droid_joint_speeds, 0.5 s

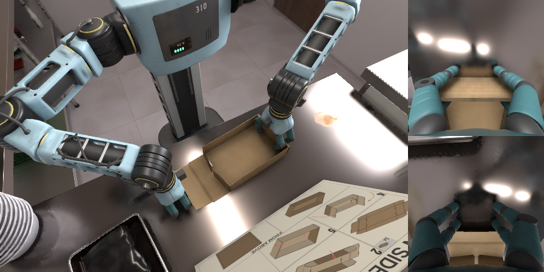R joints 91 65 -99 113 87 -82 -132, 432 -269 16, 0 0 -100, -100 -1 0, 58, tips 18 -37 131, 19 37 131, -19 38 131, -19 -37 131. L joints 109 25 -119 104 -78 69 72, 432 82 17, 0 4 -100, 100 0 0, 59, tips 19 37 131, 19 -38 131, -19 -38 131, -19 38 131. Torso joints 591. Base. Camera 634 -245 617, -46 21 -86, 52 85 -7

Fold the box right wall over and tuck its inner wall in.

[-0.01, 0.04, 0.09, 0.01, 0.18, 0.10, -0.05, 0.48, 0.000, 0.000, 0.000, 0.000, 0.000, 0.000, 0.000, 0.000, 0.000, 0.000, 0.000, 0.000, 0.00, 0.00, 0.00, 0.00, 0.00, 0.00, 0.00, 0.47, 0.000, 0.000, 0.000, 0.000, 0.000, 0.000, 0.000, 0.000, 0.000, 0.000, 0.000, 0.000, 0.000, 0.000, 0.000, 0.000]
